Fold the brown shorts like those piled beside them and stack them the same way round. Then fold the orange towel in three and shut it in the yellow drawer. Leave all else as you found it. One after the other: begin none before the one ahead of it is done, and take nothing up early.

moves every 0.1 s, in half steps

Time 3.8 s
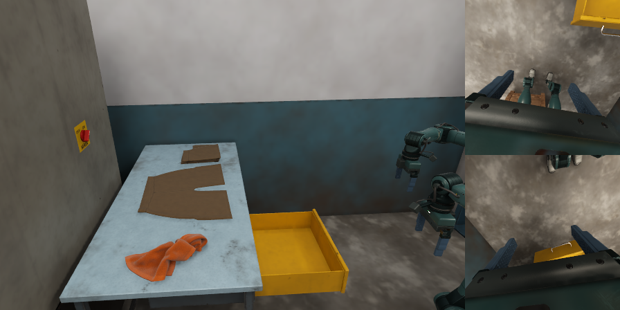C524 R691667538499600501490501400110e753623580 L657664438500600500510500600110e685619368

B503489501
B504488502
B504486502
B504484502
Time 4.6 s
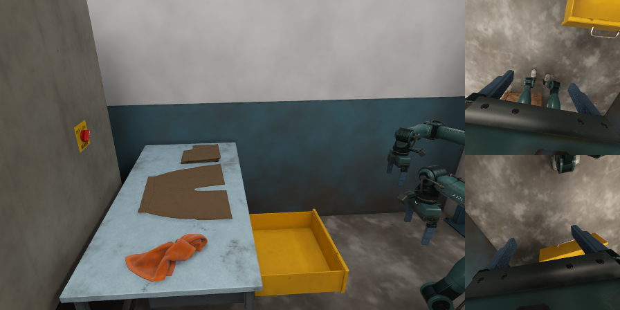C524 R687667552499600501492501400110e749623594 L655664451500600500509500600110e683619381

B507477503
B507475503
B507474503
B507473503
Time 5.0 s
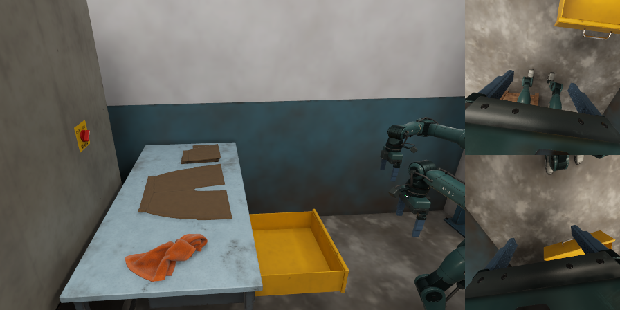C524 R685667561499600501492501400110e745623604 L653664460500600500508500600110e681619391

B508472504
B509471504
B509470504
B509468504
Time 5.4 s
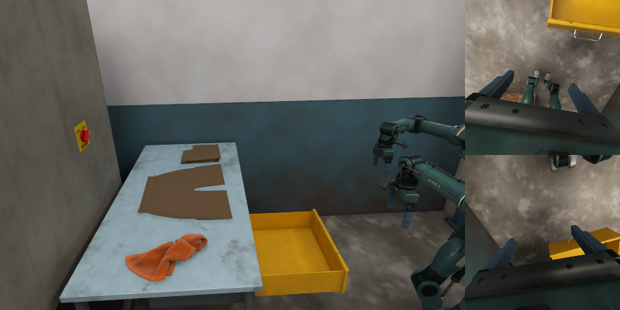C524 R680667574499600501494501400110e741623617 L650664473500600500506500600110e679619403

B509467504
B509466504
B510466504
B510465504
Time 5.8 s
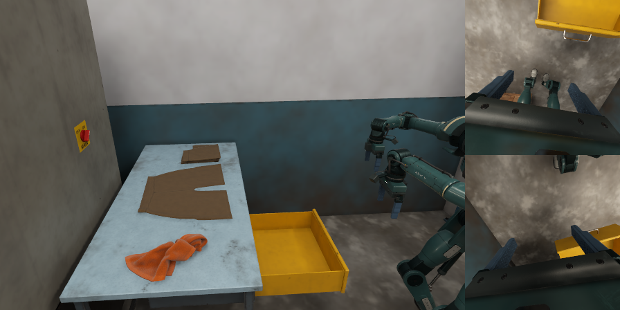C524 R676667589499600501495501400110e736623632 L647664487500600500505500600110e677619417

B510464504
B510464505
B511463505
R500500500 B511462505
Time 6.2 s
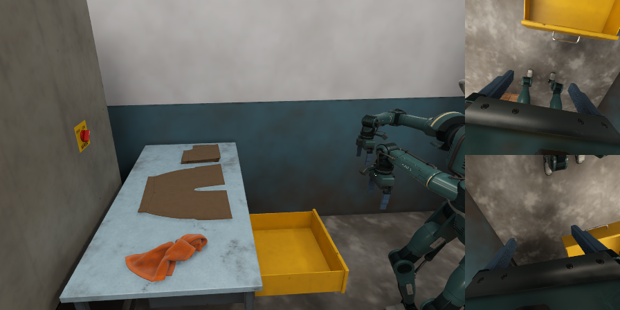C524 R671667604499600501496501400110e730623647 L643664502500600500504500600110e675619432

B511461505
B511460505
B511460504
B511460505
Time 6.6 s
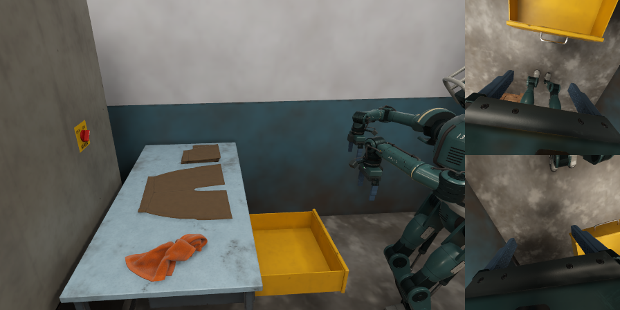C524 R665667620499600501498501400110e724623665 L639664518500600500502500600110e671619449

B512460505
B512460505
B512460505
B511460505
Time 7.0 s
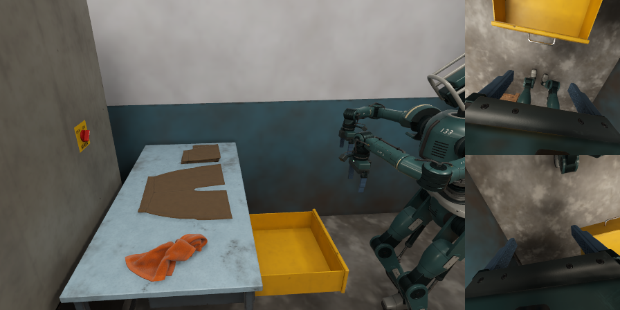C524 R659667636499600501500501400110e717623682 L634664533500600500501500600110e668619465

B511459505
B511459505
B512459505
B512460505
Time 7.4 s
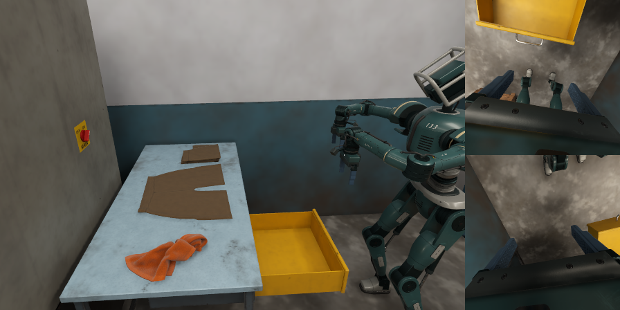C524 R654667651499600501501501400110e710623699 L630664548500600500499500600110e664619482

B512460505
B511460505
B511460505
B511461505
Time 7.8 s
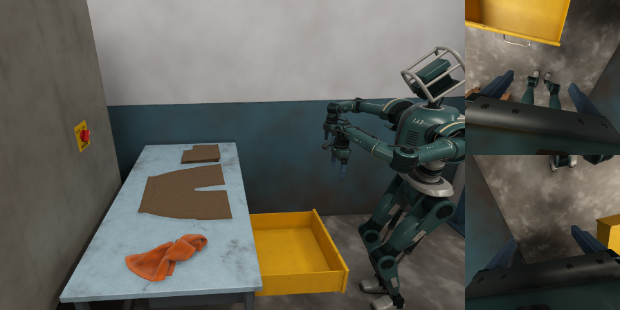C524 R646667669499600500503500400110e703623716 L625664565500600500498500600110e660619498

B511462505
B511463504
B510463504
B510464505
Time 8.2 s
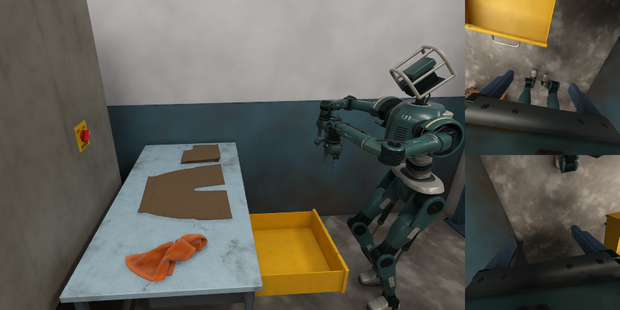C524 R640667684499600500504501400110e696623732 L620664580500600500496500600110e656619513

B510464505
B510465504
B510466504
B509467504
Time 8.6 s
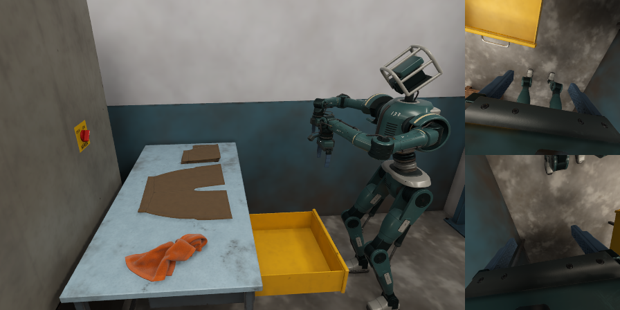C524 R634667698499600500505501400110e689623747 L615664593500600500495500600110e652619527

B509468504
B509470504
B508471504
B508471503
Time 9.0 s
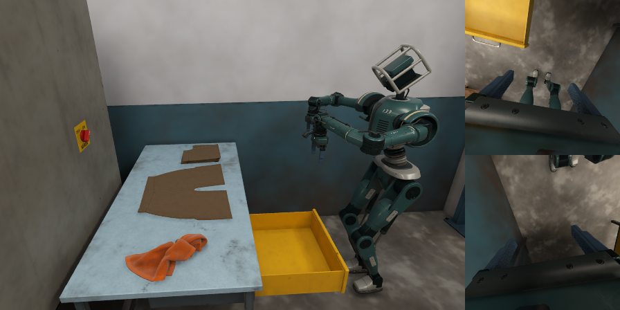C524 R628667709499600501507501400110e683623759 L611664605500600500494500600110e649619540

B508472503
B508474503
B507476503
B506477503
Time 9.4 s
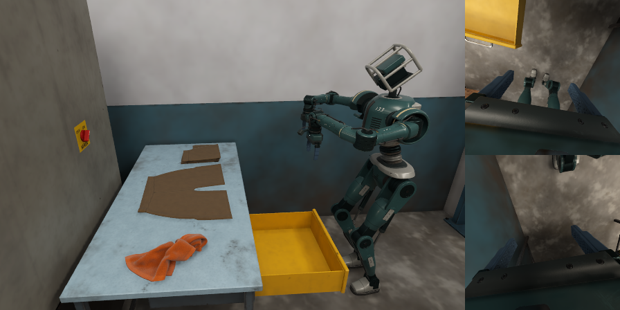C524 R623667719499600501507501400110e677623770 L607664615500600500493500600110e645619550

B506478503
B506479503
B506480502
B505482502
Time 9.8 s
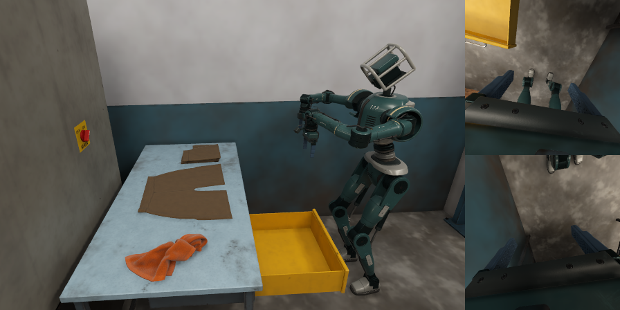C524 R620667727499600500508501400110e673623779 L604664622500600500492500600110e643619559

B504484502
B504486502
B504487502
B503488502
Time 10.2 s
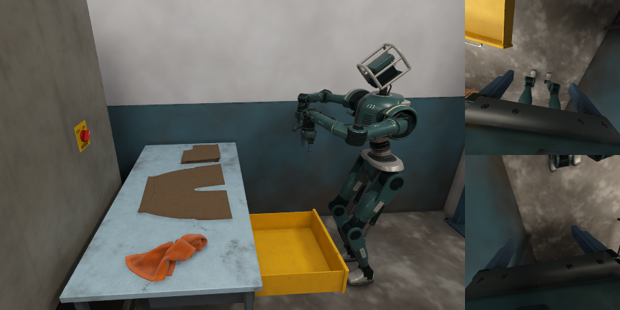C524 R617667733499600501509501400110e670623785 L602664628500600500491500600110e641619565

B503490501
B502492501
B502494501
B501495500
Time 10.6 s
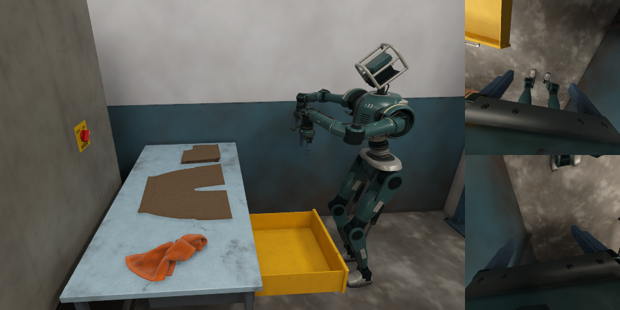C524 R615667736499600500509501400110e668623789 L601664631500600500491500600110e640619568

B501497500
B500498500
hold
hold
hold
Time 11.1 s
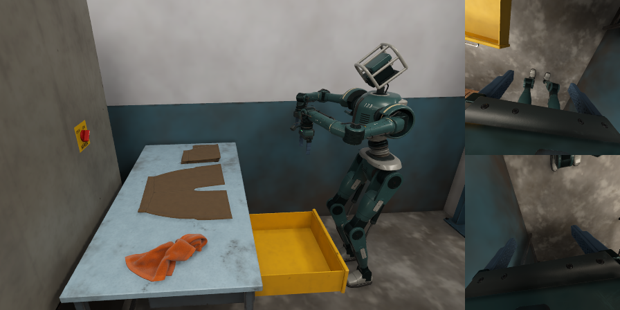C524 R615667737499600500509501400110e668623790 L601664632500600500491500600110e640619569

hold
B502500500
B508500499
B515500497
B523501495
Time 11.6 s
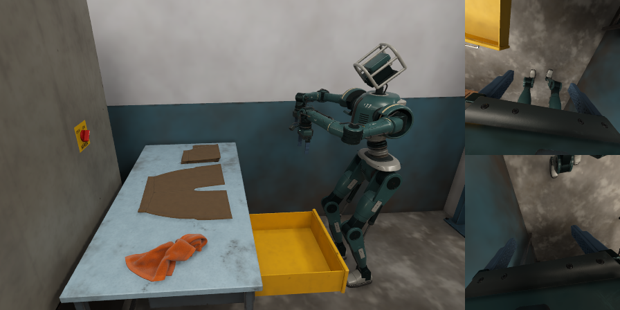C524 R613667737499600500509501400110e665623789 L598664632500600500492500600110e636619569

B530501494
B538501492
B544501491
B550501490
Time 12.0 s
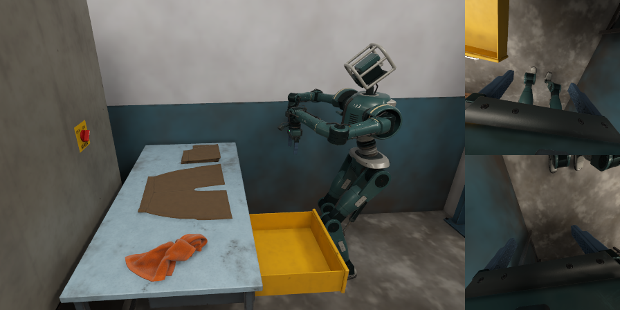C524 R601667737499600501507501400110e652623789 L584664633500600500494500600110e618619569

B554501490
B559501488
B563501487
B566501487
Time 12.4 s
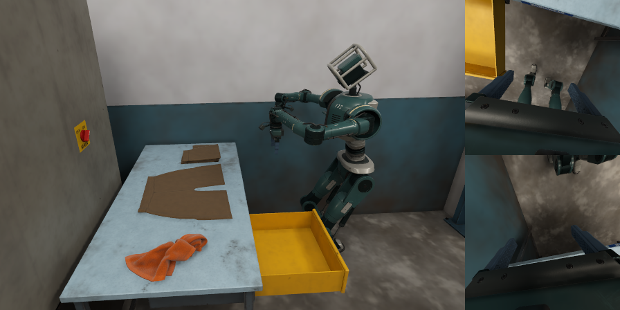C524 R576667739499600501503501400110e631623788 L555664635500600500497500600110e590619570

B569502487
B571502486
B570501486
B570501486
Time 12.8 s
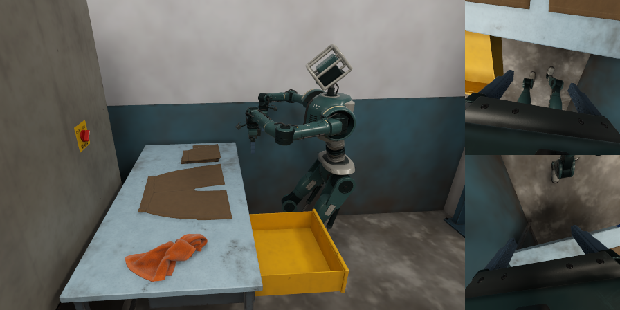C524 R548667741499600501499501400110e606623788 L523665638500600500502500600110e555619572

B570501486
B569501486
B566501487
B563502487
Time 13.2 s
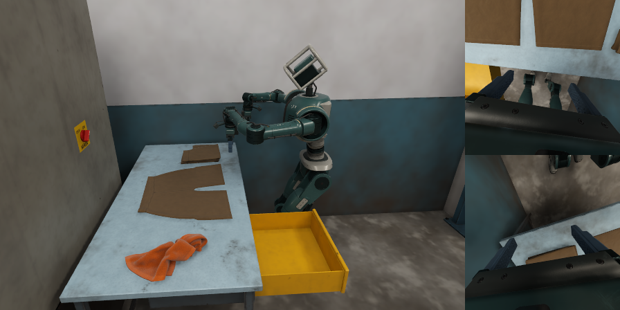C524 R525667745499600501495501400110e581623790 L495664643500600500505500600110e522619576

B558502488
B552501490
B547501491
B541501492
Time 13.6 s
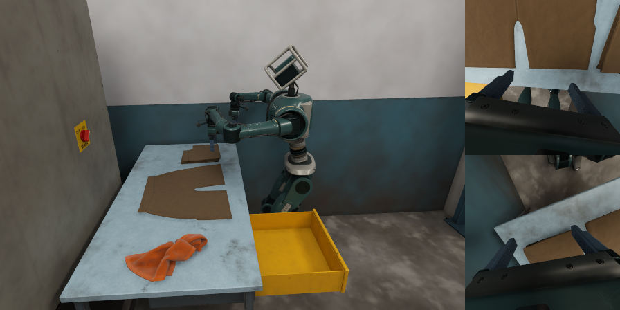C524 R501667749499600501491501400110e562623791 L468664648500600500509500600110e495619579

B535501493
B529501494
B521500496
B513500497
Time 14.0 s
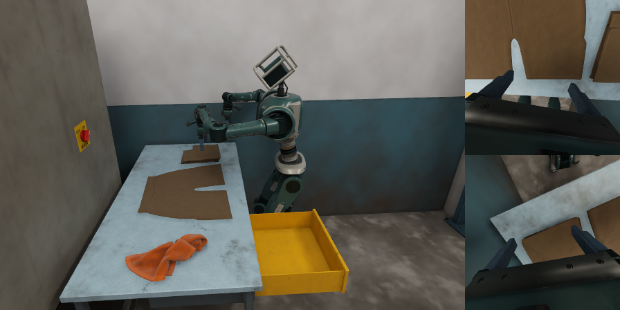C524 R489667751500600501489501401110e551623793 L454665651500600500511500599110e481619582

B506500499
hold
hold
hold
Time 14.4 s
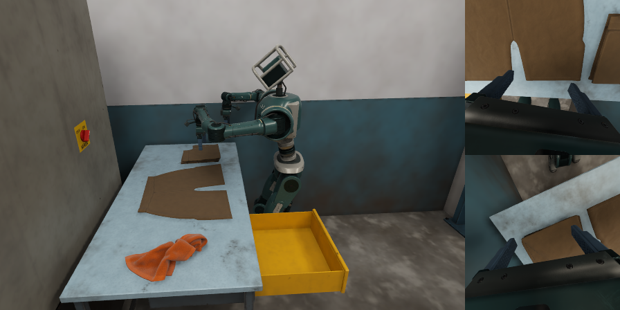C524 R488667751499600501489501401110e550623793 L453664652500600500511500599110e479619582

hold
E500501
E508513
E522537
E536560
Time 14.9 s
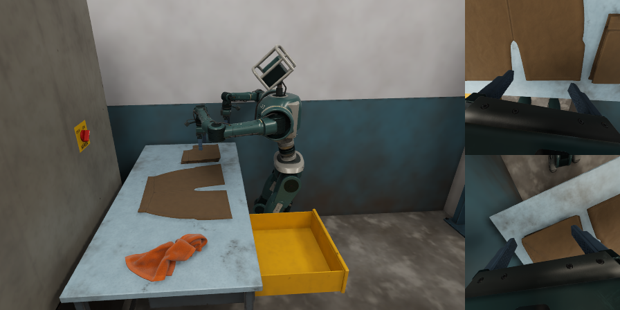C524 R488667751499600501489501401110e550623793 L453664652500600500511500599110e479619582

E539566
E530550
hold
hold
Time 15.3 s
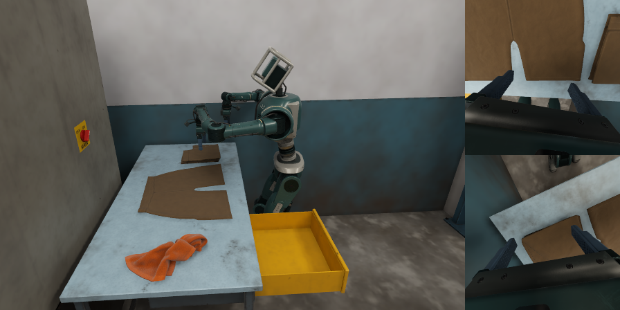C524 R488667751499600501489501401110e550623793 L453664652500600500511500599110e479619582

hold
hold
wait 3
R500506500 L500506500
R500518500e500518500 L500518500e500518500
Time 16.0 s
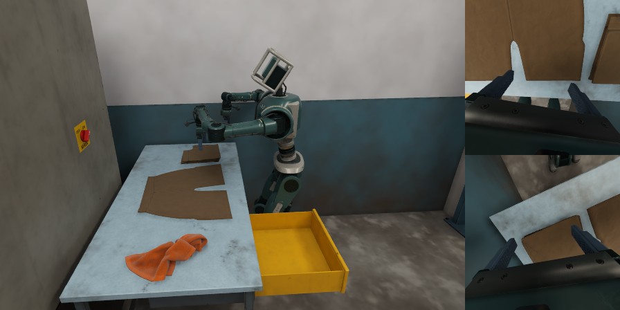C524 R488668751499600501489501401110e550623793 L453665652500600500511500599110e479619582

R500532500e500534500 L500532500e500534500
R500544500e500542500 L500544500e500542500
R500552500e500542500 L500552500e500546500
R500550500e500544500 L500550500e500548500
